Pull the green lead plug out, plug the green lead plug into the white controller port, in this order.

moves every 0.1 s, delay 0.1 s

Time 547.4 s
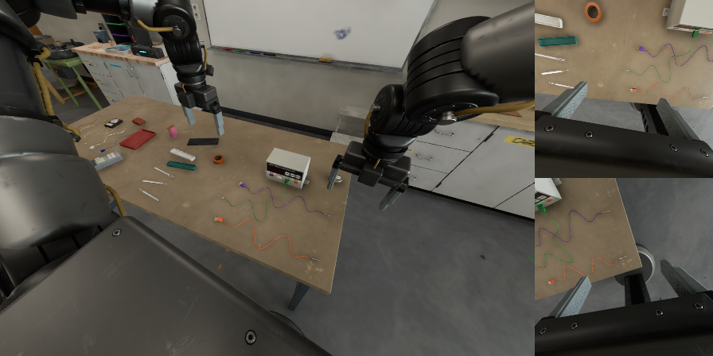C547 R554590317500600500587500450110e581487267 L454583378500600500587500450110e411498334

hold
B500500504
B500500513
B500500527
L498500500 B500500541
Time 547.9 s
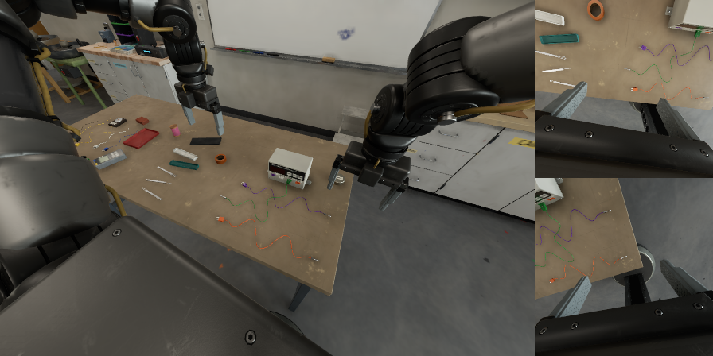C547 R554590317500600500587500450110e581487266 L453582378500600500587500450110e411498335

B500500552
R497499500 L496500499 B500500561
R498500500 B500500569
B500500574
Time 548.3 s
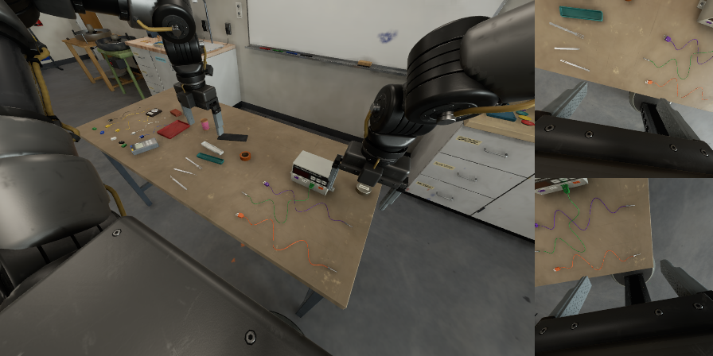C547 R554590317500600500587500450110e582487264 L453583378500600500587500450110e414498336

B500500576
B500500577
B500500573
B500500567
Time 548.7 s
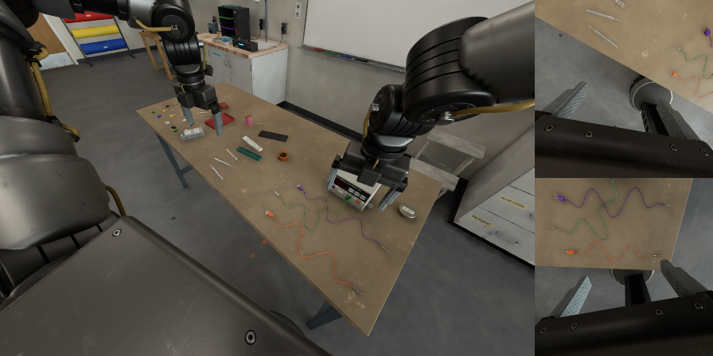C547 R554591317500600500587500450110e582487264 L453583378500600500587500450110e414498336

B500500559
B500500550
B500500537
L502500500 B500500525
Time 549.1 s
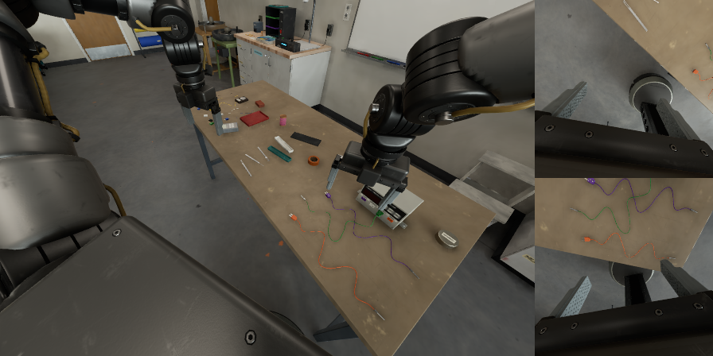C547 R554590317500600500587500450110e582487266 L453583378500600500587500450110e412498335

R502500499 L503500500 B500500512
hold
L503499500
hold
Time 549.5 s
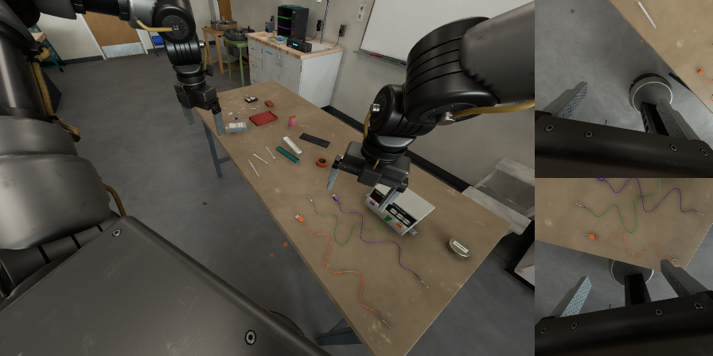C547 R554590317500600500587500450110e581487267 L453583378500600500587500450110e411498334

hold
hold
R510507503502501498484
R522516505503503495468
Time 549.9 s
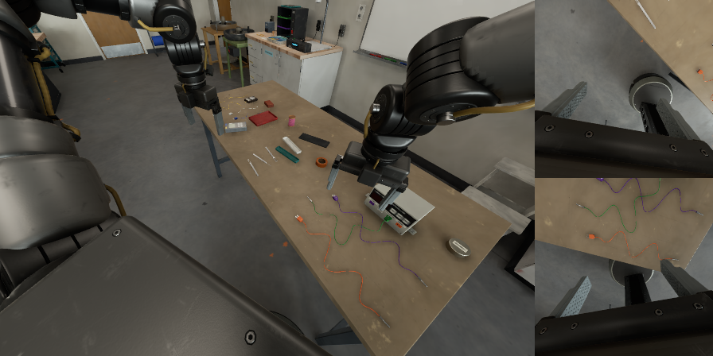C547 R554591317500600500587500450110e581487267 L454583378500600500587500450110e411498334

R534525508505505492500
R540529510506506491460
R542531511507507491472e515522514
R541532511508508491470e521528516
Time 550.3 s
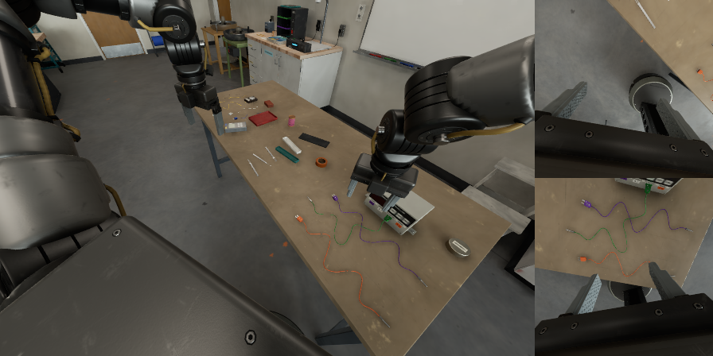C547 R568601320511599507583494444069e583491270 L454583378500600500587500450110e411498334

R542533512508508490500e524533517
R542533512508508490481e521534516
R539534512509509491500e521537515
R537534511509510492500e521539513
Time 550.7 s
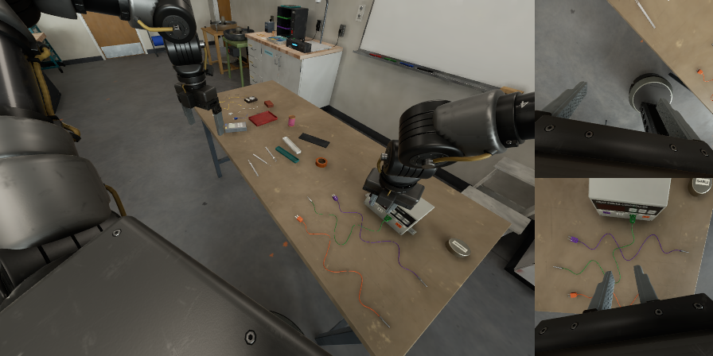C547 R585615325525596515575491434030e592503277 L454583378500600500587500450110e411498334

R535536512510511493500e525546512
R533536512510512494500e528551509
R527532510509512496500e527550505
R521528508508511498500e517541504
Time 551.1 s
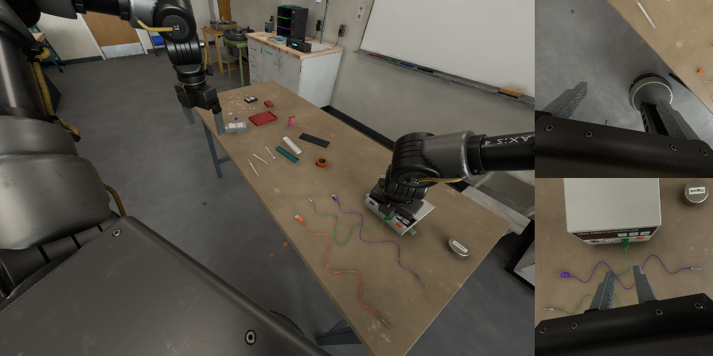C547 R599629330536590522562494422030e602522282 L454583378500600500587500450110e411498334

R514520505506509499500e509526502
R508511503504507500500
R502504502503504500500
hold
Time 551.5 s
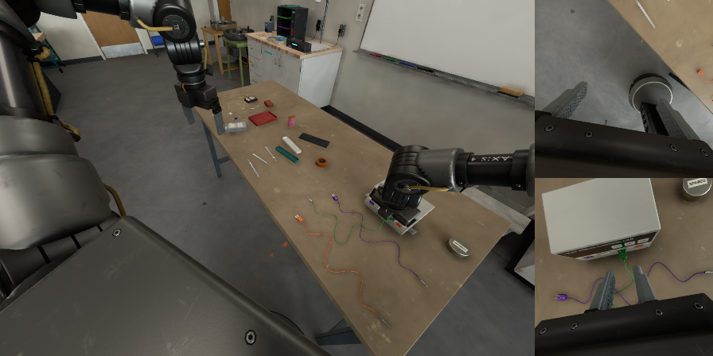C547 R604636332540588524553499415030e607534283 L454582378500600500587500450110e411498334

hold
hold
R505510503
R510519505
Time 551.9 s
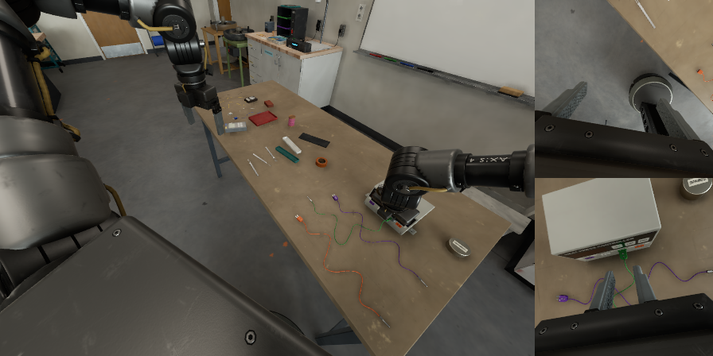C547 R604637333540588525552500415030e607534283 L454582378500600500587500450110e411498334

R513526507
R514526508500499500500
R512524507
R510520505
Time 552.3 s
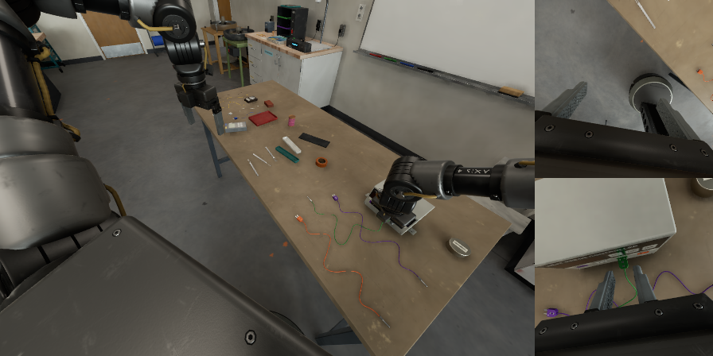C547 R609646335540588525553500415030e608542284 L454582378500600500587500450110e411498334

R507516504
R505512503
R503507502
R502504501
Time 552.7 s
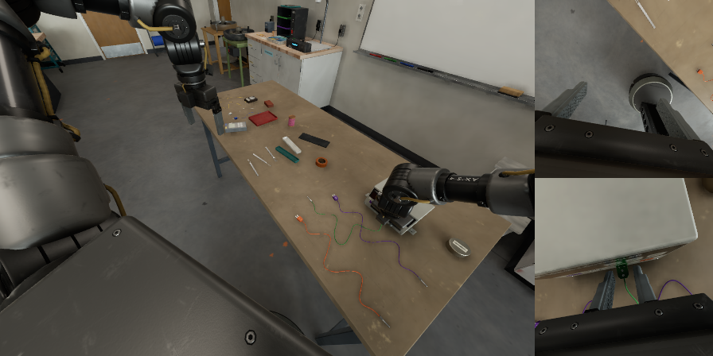C547 R612653337540588525553500415030e608548284 L454582378500600500587500450110e411498334

R501502500
hold
hold
R500500500500500500470
hold
